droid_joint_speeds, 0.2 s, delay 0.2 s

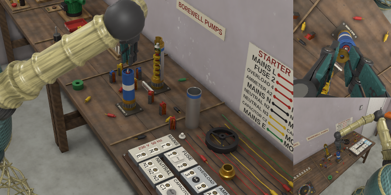R joints 137 40 42 113 -61 -67 -143, 673 -207 270, 0 -1 -100, -25 97 -1, 21. Torso joints 638. Base. Camera -386 -1409 1248, 56 58 -59, 72 -70 -1

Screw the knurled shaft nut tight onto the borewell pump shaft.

[-0.02, -0.01, -0.02, 0.02, -0.02, 0.04, 0.02, 1.00, 0.000, 0.000, 0.000, 0.00]
